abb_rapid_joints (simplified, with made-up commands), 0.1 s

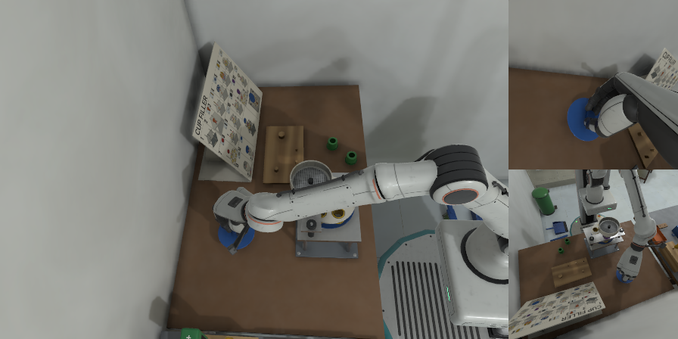R joints -3 36 81 -51 46 55, 806 -38 73, 1 0 -100, 78 -62 1, 14, tips 21 47 176, 34 81 178, 9 83 178, -14 58 81, -31 59 73. Torso joints 376. Base. Camera 596 445 1173, 13 -53 -84, -99 -8 -10
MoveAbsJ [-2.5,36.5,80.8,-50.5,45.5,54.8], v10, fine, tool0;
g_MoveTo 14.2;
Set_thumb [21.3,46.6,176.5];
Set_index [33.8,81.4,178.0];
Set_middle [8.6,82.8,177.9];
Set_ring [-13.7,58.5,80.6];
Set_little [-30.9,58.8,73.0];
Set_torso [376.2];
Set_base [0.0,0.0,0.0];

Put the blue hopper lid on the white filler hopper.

MoveAbsJ [-1.9,33.1,79.4,-46.2,47.9,45.5], v300, fine, tool0;
g_MoveTo 0.0;
Set_thumb [22.4,56.5,173.9];
Set_index [32.9,76.7,176.1];
Set_middle [9.2,79.6,176.1];
Set_ring [-14.7,60.5,79.9];
Set_little [-30.8,59.7,72.3];
Set_base [-0.1,0.0,0.0];
